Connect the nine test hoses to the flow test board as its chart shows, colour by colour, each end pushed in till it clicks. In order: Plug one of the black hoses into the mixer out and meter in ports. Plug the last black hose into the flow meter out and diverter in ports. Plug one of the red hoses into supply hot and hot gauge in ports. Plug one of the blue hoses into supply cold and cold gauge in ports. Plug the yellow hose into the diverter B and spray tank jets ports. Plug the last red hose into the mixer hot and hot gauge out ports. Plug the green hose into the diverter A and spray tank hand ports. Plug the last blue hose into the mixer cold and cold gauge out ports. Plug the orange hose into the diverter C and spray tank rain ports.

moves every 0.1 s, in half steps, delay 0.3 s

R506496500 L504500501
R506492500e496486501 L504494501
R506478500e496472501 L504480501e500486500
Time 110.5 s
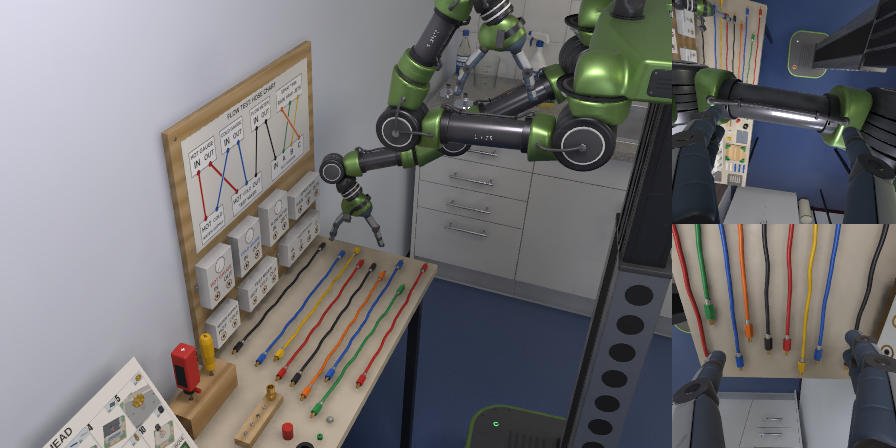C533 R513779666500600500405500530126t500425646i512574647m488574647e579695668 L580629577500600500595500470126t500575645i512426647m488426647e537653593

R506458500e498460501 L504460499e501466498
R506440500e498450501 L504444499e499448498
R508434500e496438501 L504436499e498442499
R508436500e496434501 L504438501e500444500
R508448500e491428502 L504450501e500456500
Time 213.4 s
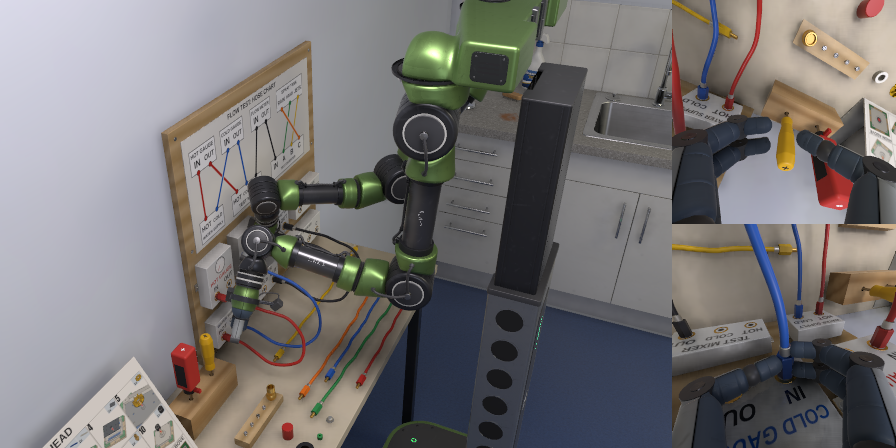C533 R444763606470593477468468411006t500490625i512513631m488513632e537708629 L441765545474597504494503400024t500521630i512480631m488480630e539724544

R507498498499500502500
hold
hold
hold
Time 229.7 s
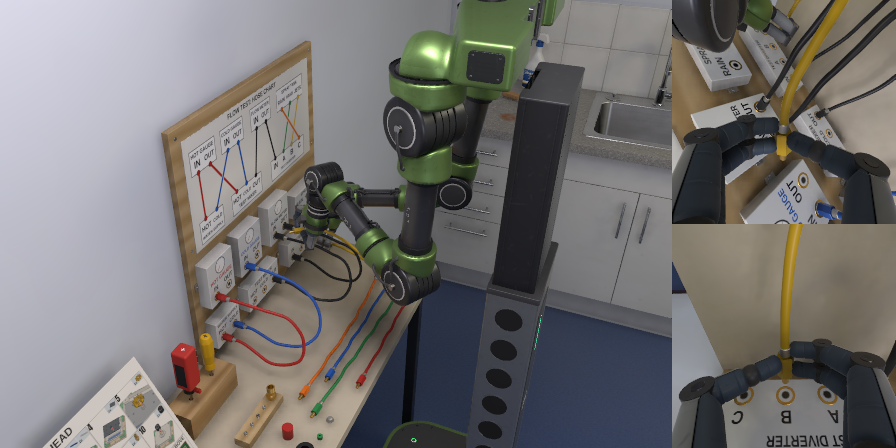C533 R490797685483598508466502406007t500490626i512513631m488514632e576724647 L475751634465572560516568429006t500511626i512488631m488487631e540724546

R474498511
hold
R493498504t500511494m500486492
Rt500513492i500485491m500485491
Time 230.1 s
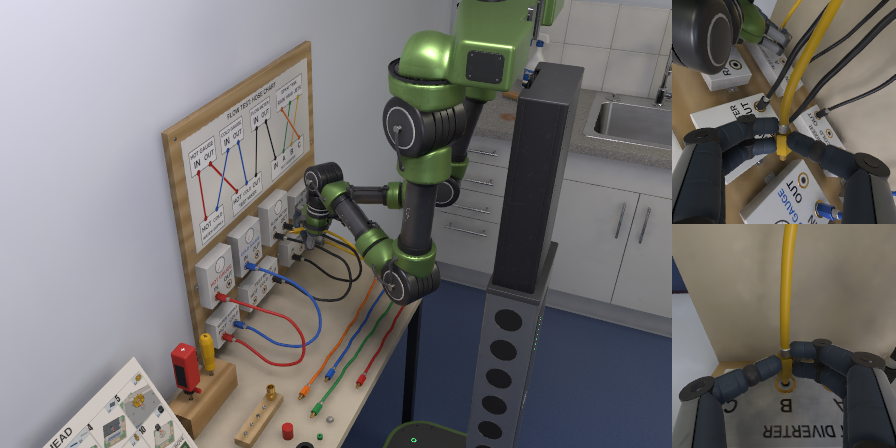C533 R484796687485599507466501406007t500490626i512513631m488514631e569723648 L475751634465572560516568429006t500511626i512488631m488487631e540724546

Rt500515490i500483489m500483489
Rm500482489
hold
R493498502t500515490
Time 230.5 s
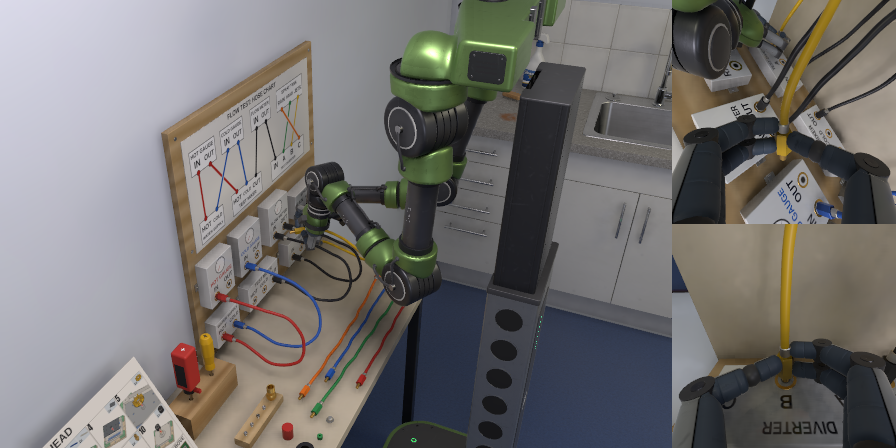C533 R484797687485599507467501406007t500490625i512513631m488514631e568722648 L475751633465572560516568429006t500511626i512488631m488487631e540724546

R486496504
R476496510
R471496513
R467494513
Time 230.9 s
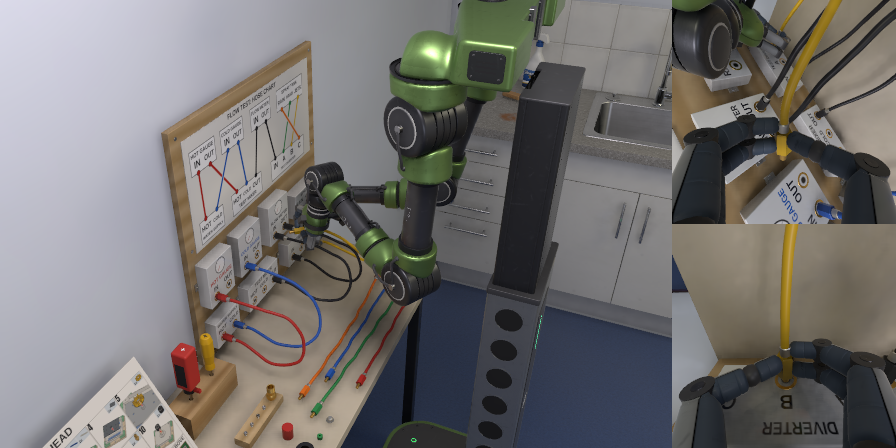C533 R483797688484599507466501406006t500490625i512513631m488514631e568722649 L475751634465572560516568429006t500511626i512488631m488487631e540724546

R469494514
R479496509
R493496502
R505498497
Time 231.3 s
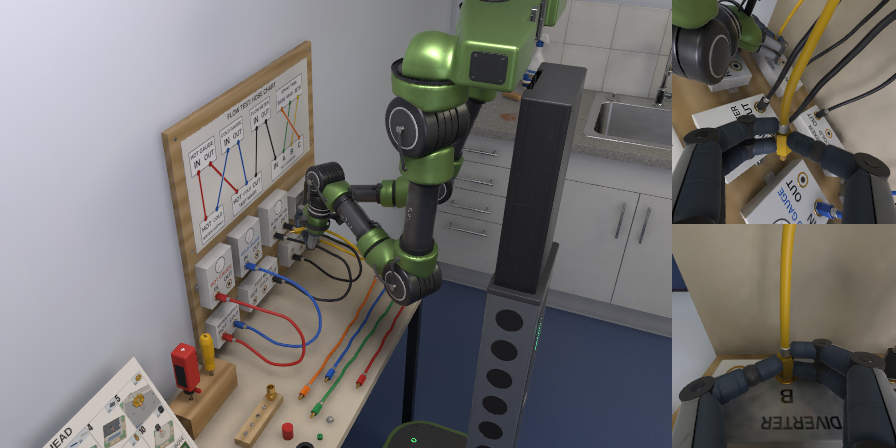C533 R481797689485599507466502406006t500490625i512513631m488514631e565721649 L475751633465571561516568429006t500511626i512488631m488487631e540724546

R507498496
hold
hold
hold
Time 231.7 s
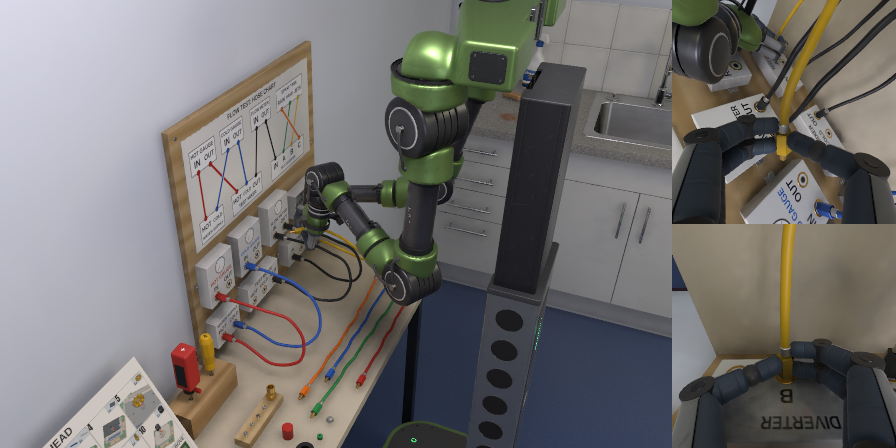C533 R481797688484598507466502406006t500490625i512513631m488514632e566722649 L475751634465572560516568429006t500511626i512488631m488487631e540724546

Rt500514492i500484491m500484490
Rt500511494i500486492m500486491
R502498499t500509495i500489493m500488492
R500498500t500501500i500497496m500496496
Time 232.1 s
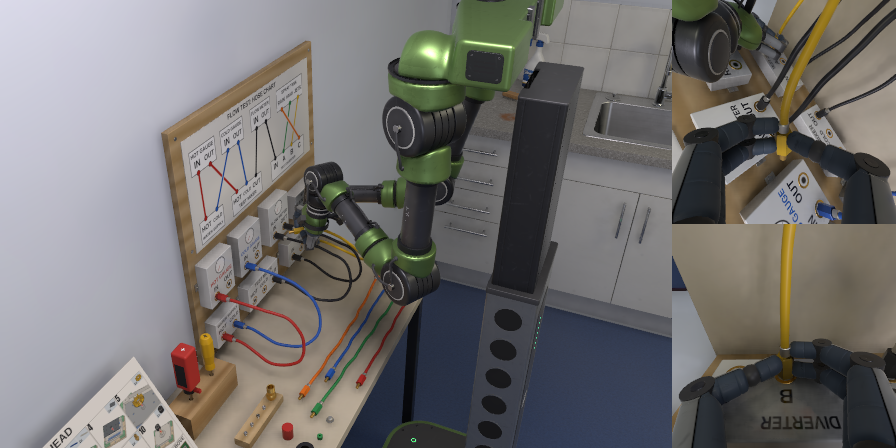C533 R482797688484598507466501406006t500490625i512513631m488514632e567722649 L475751634465572560516568429006t500511626i512488631m488487631e540724546

Rt500492503i500505498m500504498
Rt500489504i500507499m500506499
R500496500t500488504i500507500m500507499
R502490499m500505501
R509476496t500498501i500502501m500502501 L504500499
R519462493500502500500 L509500496
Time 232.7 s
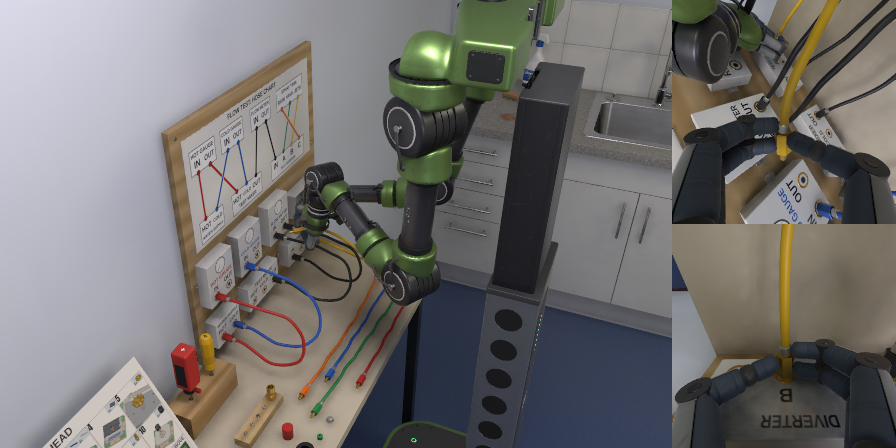C533 R482796688484599507466502406018t500482628i512517630m488517630e566722649 L475751633465572560516568429006t500511626i512488631m488487631e540724546

R529456487500504500500m500499500 L531502494500504500500
R535458485500506500500t500501500i500499500 L559504492500506500500
R539468486498508499500 L589510488498510499500
R541476489496510499500 L613514482498514499500
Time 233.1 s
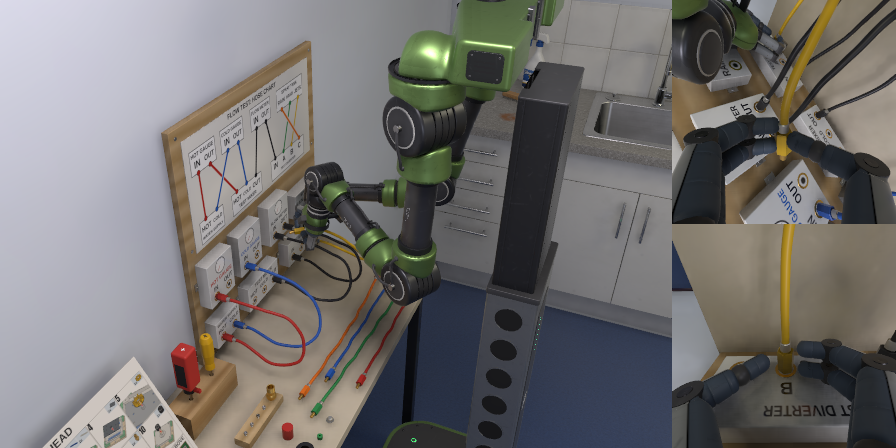C533 R483792688484599507466501406026t500478630i512521631m488521631e570723648 L475751633465572560516568429006t500511626i512488631m488487631e541724545

R544484492496512499500 L627516478496518499500
R552486494496514501500 L632516475497520497500
R566486496493518504500 L633518478495524495500t500488493i500514491m500514491
R584482499491520508500 L632522484494528492500t500486491i500516490m500516490
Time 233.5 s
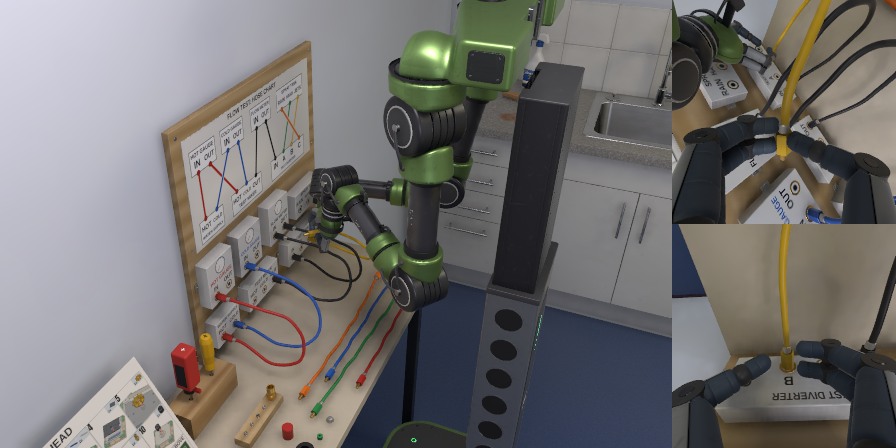C533 R489787686485599507462500408024t500479630i512520631m488520631e575724647 L490753631469572562512567427006t500511626i512488631m488487631e546724535

R602480500490520512500 L621526497493532490500t500484490i500517489m500517489
R618476501492522514500 L608530514491536487500
R627472499491524516500 L585532539492538485500
R632468496491526518500 L559530565491538487500
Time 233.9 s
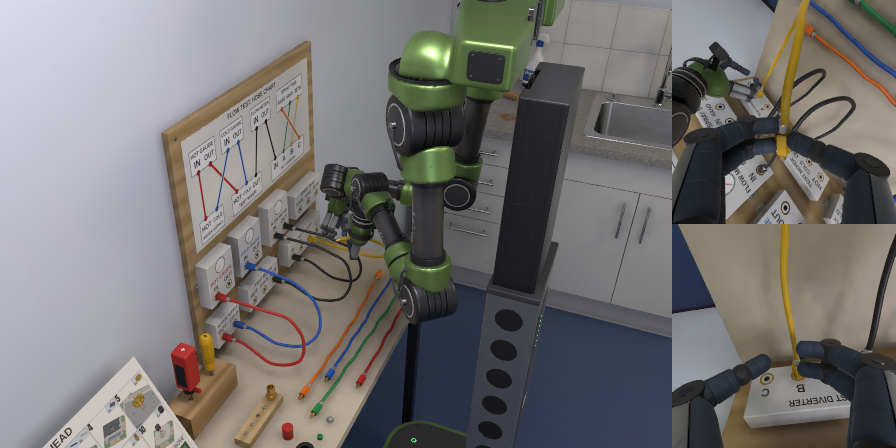C533 R500785685483598504452496412024t500479630i512520631m488520631e587724644 L512756628479575563503565424006t500511625i512488631m488487631e547723525

R630468489491526518500 L527524589491536489500
R625470484493528517500 L496518607491534493500t500486491i500516490m500516490
R610478479494530513500 L469510616492530500500t500485490m500517489
R595486475493530510500 L446502618493528504500i500517489
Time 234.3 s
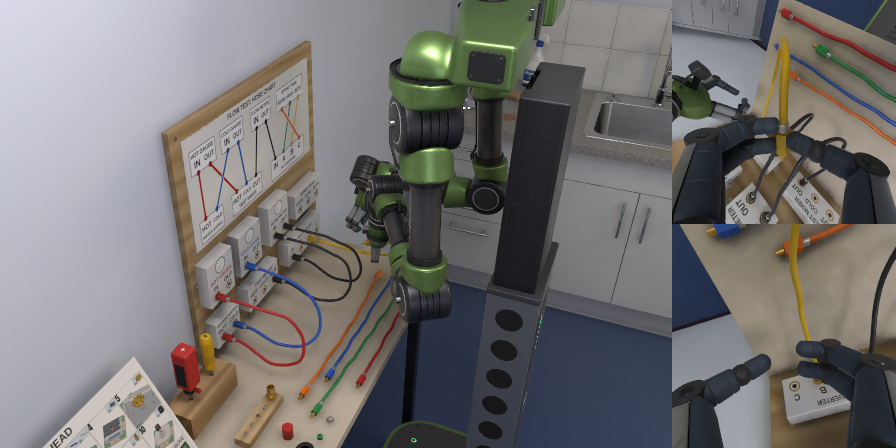C533 R521780685473596502442486420024t500479630i512520631m488520631e608722635 L526762635498579562491561421006t500511625i512488631m488487631e543724534

R579500473492530506500 L428494613491524510500
R565514469493528502500 L417490607492520514500
R553532467494530498500 L414488604490516520500
R543548466495528496500 L414490604487514523500
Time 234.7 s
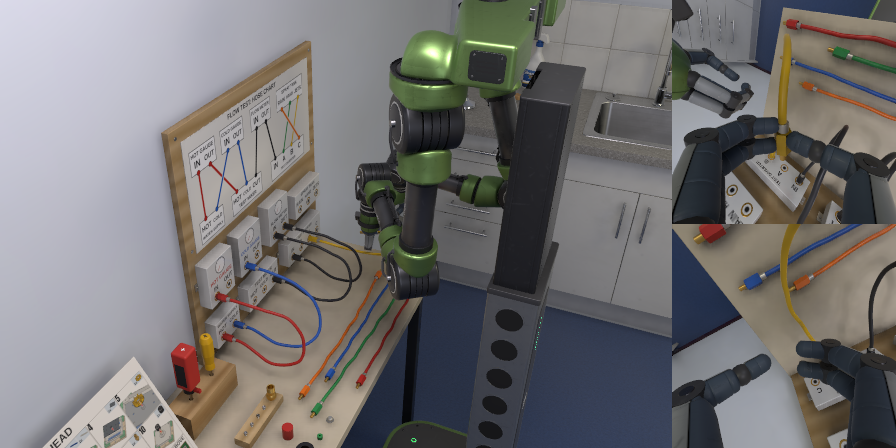C533 R539776682466594504431478432024t500479630i512520631m488520631e622716625 L521764654509582557478557421006t500511625i512488631m488487631e539723557

R533566466497528495500 L420492606485512525500
R525582463499528496500 L429494611483510524500
R517590463501524498500 L448496610484508520500
R513590462502520501500 L468500605485504516500
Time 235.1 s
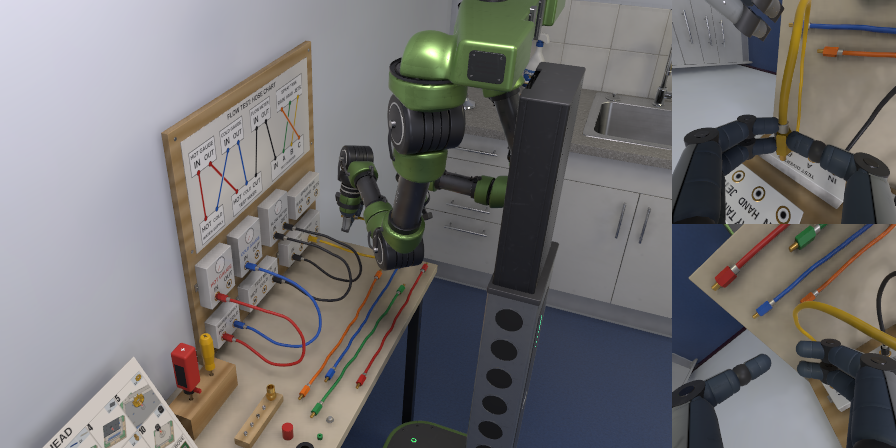C533 R548782676467594506420476445024t500479630i512520631m488520631e627713623 L507763672505586551464549421006t500511625i512488631m488487631e532717579

R507576467503514503500 L486502585488502511500
R505556474503510503500 L498500560492502506500
R502532484503506503500 L503498532
R501514490 L503498511498500501500
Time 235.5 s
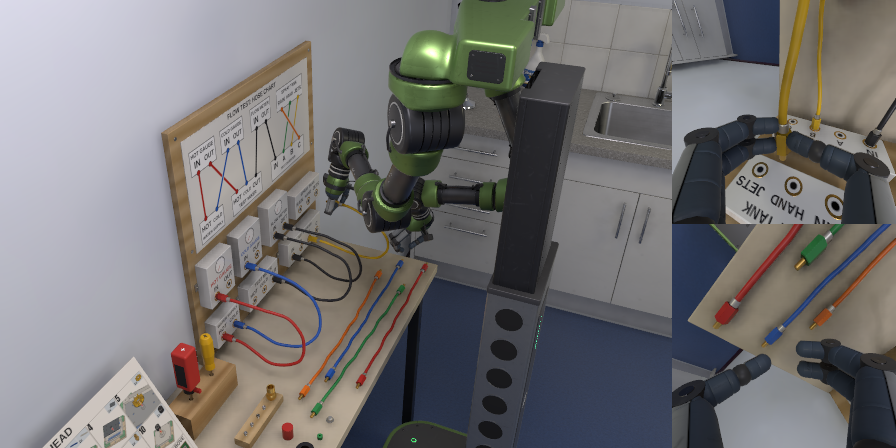C533 R550797671470595511413477456024t500479630i512520631m488520631e629713630 L498763691498591542456537418006t500511625i512488631m488487631e528704600

Lt500488493i500515491m500515491
Lt500490494i500513492m500513492
hold
hold
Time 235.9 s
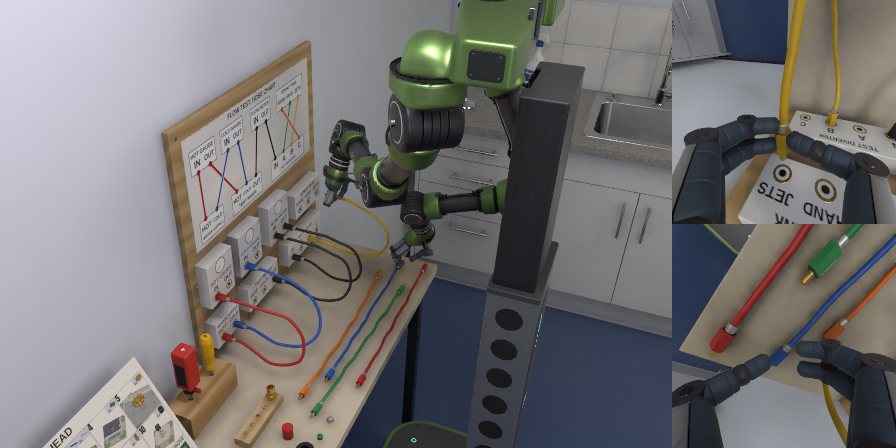C533 R551803669469594514412477459024t500479630i512520631m488520631e630714633 L498763697496592539454533417006t500511625i512488631m488487631e527700606

hold
hold
hold
R499498498
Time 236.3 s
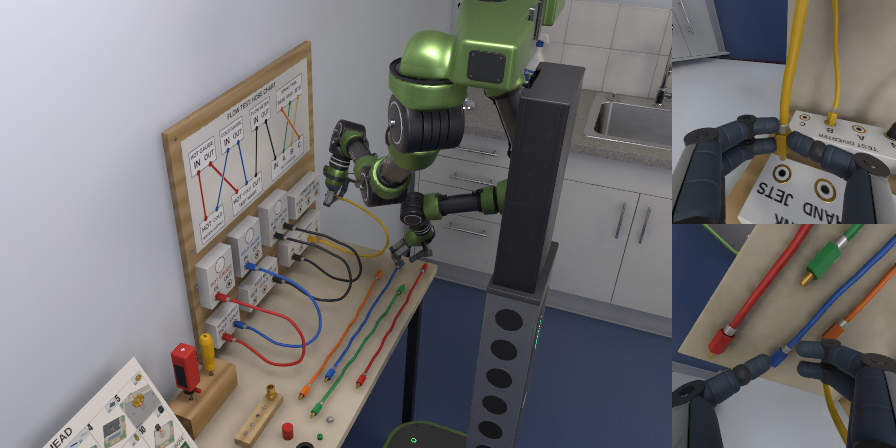C533 R550803669469594514412476459024t500479630i512520631m488520631e630714633 L498763697496592539455533417006t500511625i512488631m488487631e527700606

hold
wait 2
L498498499
L484496504501500498500
L470494510499498496500
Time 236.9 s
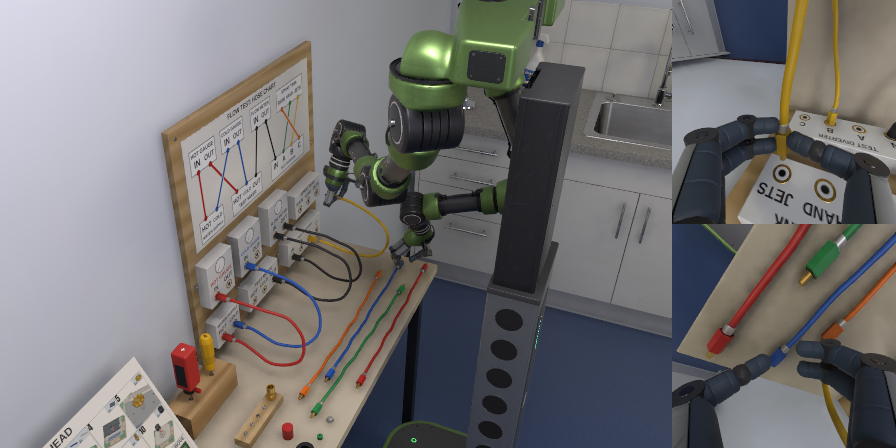C533 R550803669469594514412477459024t500479630i512520631m488520631e629714633 L498763697496592539455533417006t500511625i512488631m488487631e527700606

L463494512
L465494513
L470496510
L474496509
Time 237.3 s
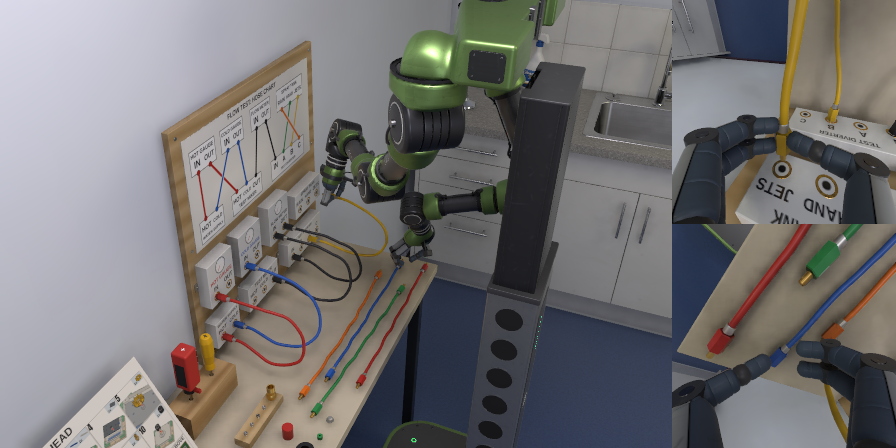C533 R550803669469594514412476459024t500479630i512520631m488520631e629714633 L494763698497592538456533417006t500511625i512488631m488487631e525697608

L484498504
L491496502500500500500t500489494i500514492m500514492
Lt500487492i500515490m500515490
Lt500485490i500517489m500517489
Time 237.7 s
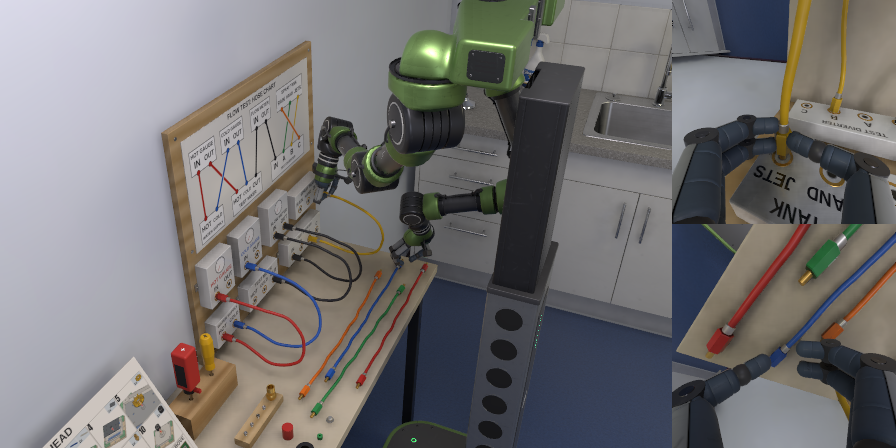C533 R550803669469594514412476459024t500479630i512520631m488520631e629714633 L490763700498592538456533417006t500511625i512488631m488487632e522693611

Lt500484489m500518488
hold
L491498502
L482496505
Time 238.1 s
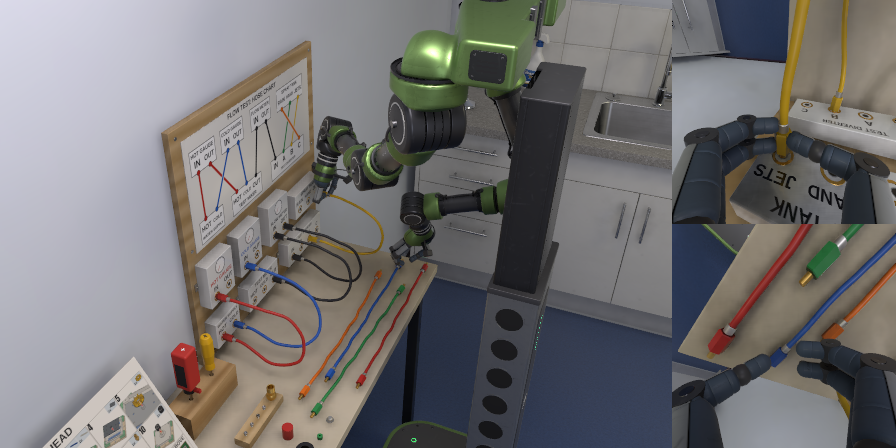C533 R550803669469594514412476459024t500479630i512520631m488520631e629714633 L490763701498593538456533417006t500511625i512488631m488487632e522692612

L474494509
L470494512
L467494513
hold
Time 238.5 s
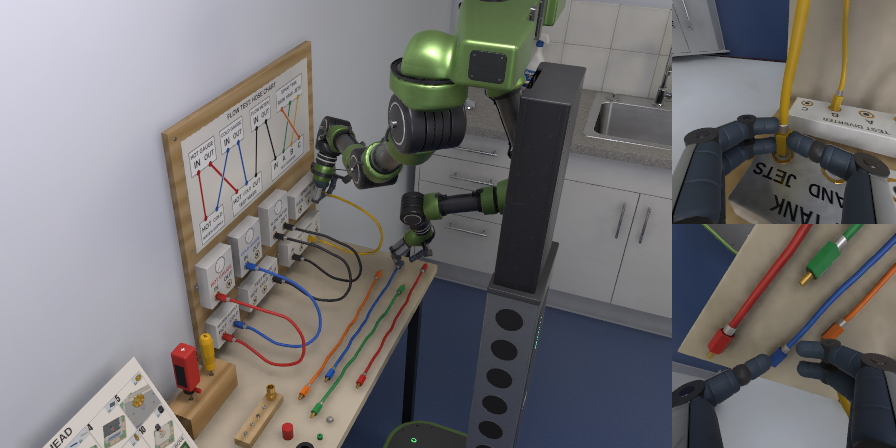C533 R550803669469594514412476459024t500479630i512520631m488520631e629714633 L488763701498593537456533417006t500511625i512488631m488487632e521690613

L486494504
L501494498
L507496496
L508496494
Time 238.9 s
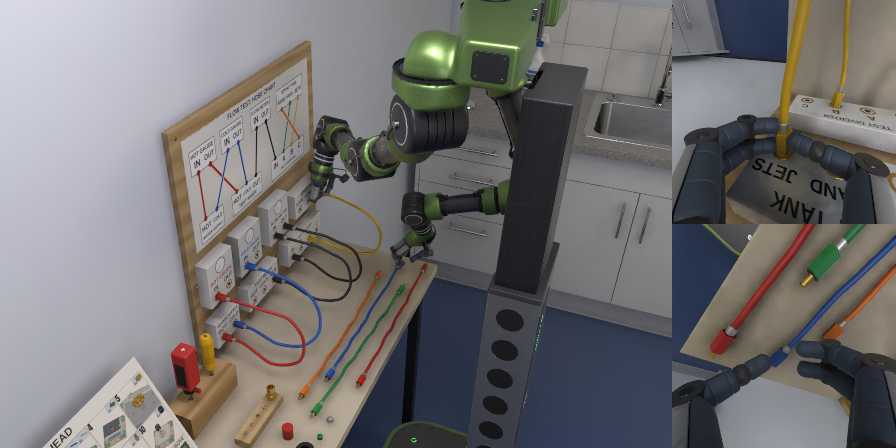C533 R551802668468594514412476459024t500479630i512520631m488520631e629714633 L487763702498593537456533417006t500511625i512488631m488487632e520688615

hold
L505496495
Lt500487492i500515491m500515490
Lt500488493
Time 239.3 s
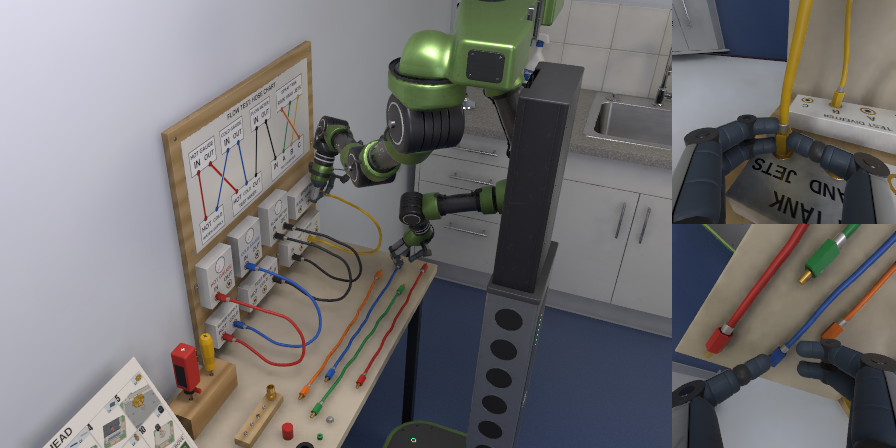C533 R550803669469594514412477459024t500479630i512520631m488520631e629714633 L487763702498593538456533417006t500511625i512488631m488487632e521691613

Lt500487492
L503496497t500492496i500510494m500510493
L501496498t500502501i500500497m500501496
Lt500509504i500493499m500494499
Lt500511504i500492499m500493499
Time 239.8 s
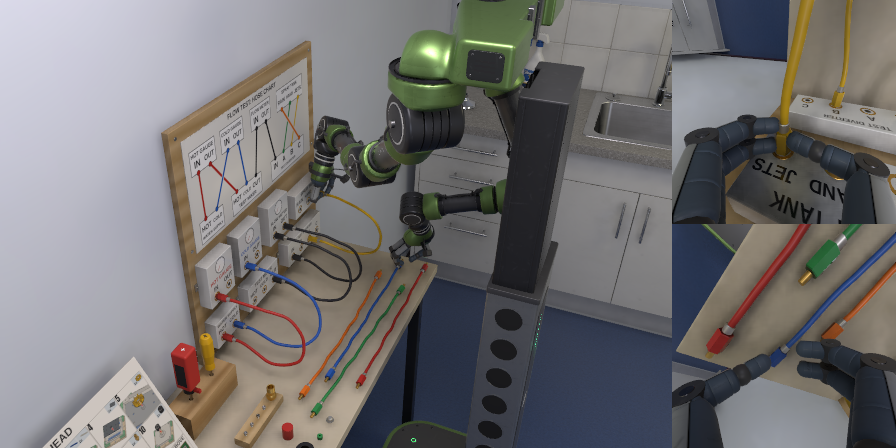C533 R550803669469594514412477459024t500479630i512520631m488520631e630714633 L487763701498593538456533417006t500511626i512488631m488487632e521690613

L502492494t500510504i500492500m500493500
L503486490i500496500m500496500
R503498497499500502500 L508472479502500501500t500501500i500499500m500499500
R505498495 L518462468504498501500
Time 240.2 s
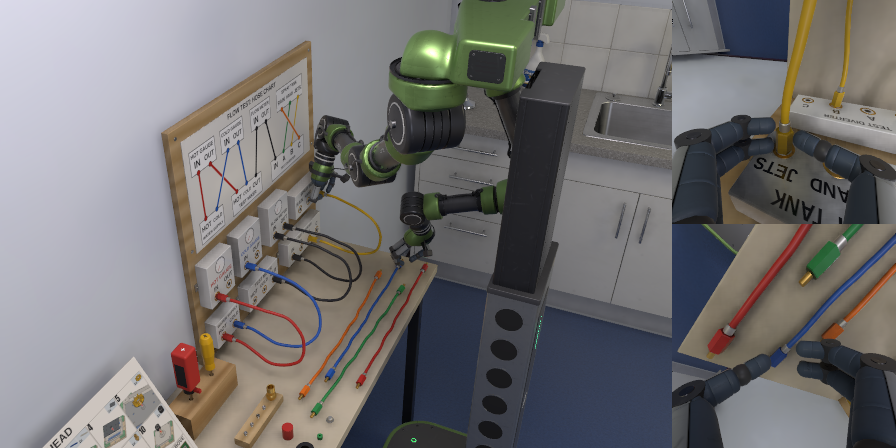C533 R550803669469594514412476459024t500479630i512520631m488520631e630714633 L488762702498592538456533417022t500521629i512481630m488481631e521690613

R514494494501504504500 L532462447510492503500
R523492494502508507500 L543472429515486504500
R531490492502512509500 L551486409522480504500t500499500
R536488491501514511500 L557496396524474503500
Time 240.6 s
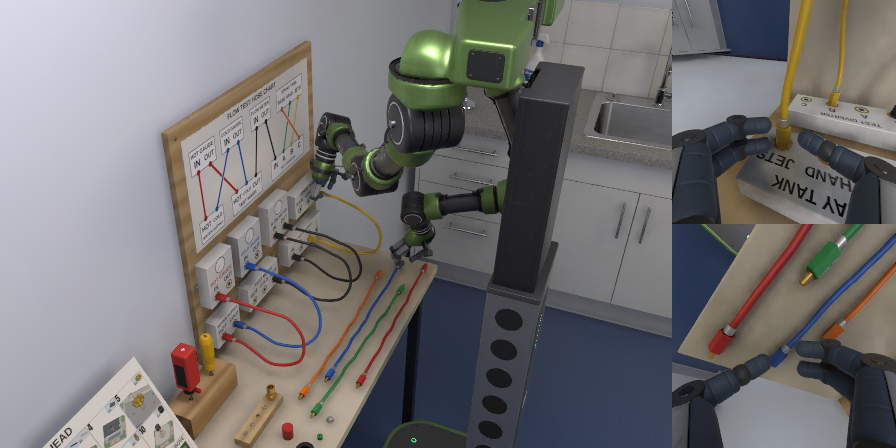C533 R551803669468594513412475460024t500479630i512520631m488520631e630713633 L490757698497592540457535417025t500522630i512480630m488480631e523698607

R536488491501514511500 L561502382525472501500
R533490493501516511500 L561506374525470499500
R531492494502518509500 L561512368524470496500
R528494496502518507500 L559516367521468493500
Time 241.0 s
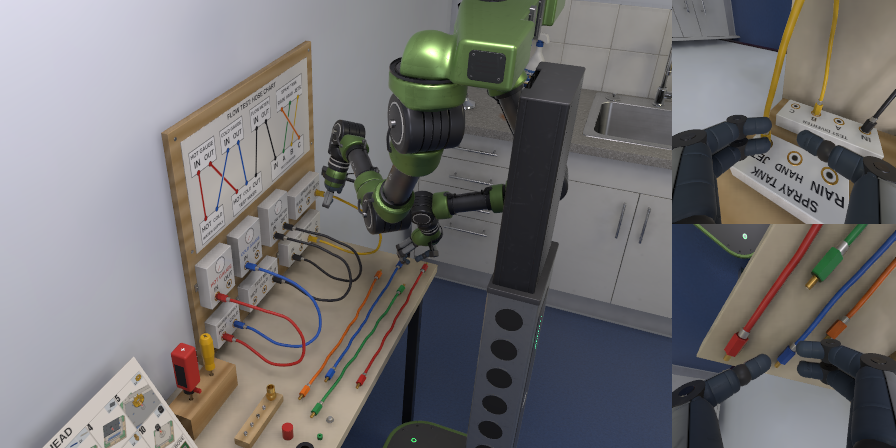C533 R556801668464592517411471466024t500479630i512520631m488520631e636710630 L498755682489586550467545417024t500521630i512480630m488480631e531714586

R526496495500518506500 L555520366517468492500
R522500496501518504500 L551522367513466491500
R521502498499520504500 L546530368510464488500
R516504501499522502500 L541534370506462487500
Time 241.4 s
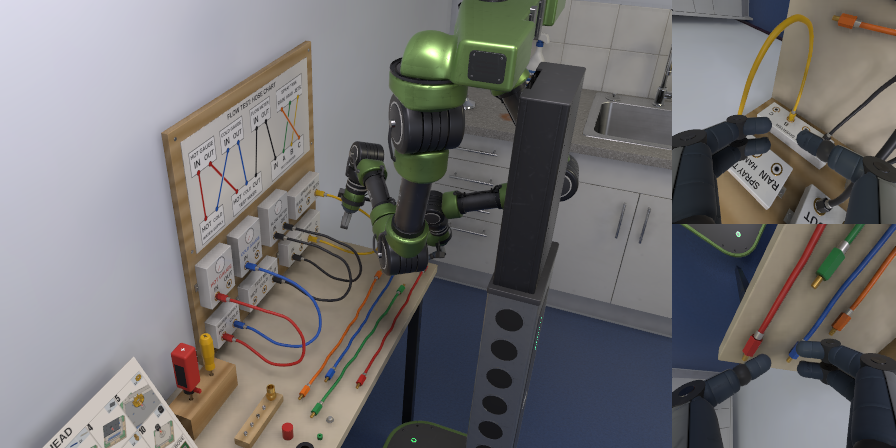C533 R561800667461590521409467475024t500479630i512520631m488520631e640706628 L508757660481579558483556419024t500521630i512480630m488480631e538723560

R514504502498522499500 L535542371502460486500
R512506503499524498500 L529548371498460487500
R508506502499524498500 L520554373494458486500
R505506504499524498500 L513556375489456487500
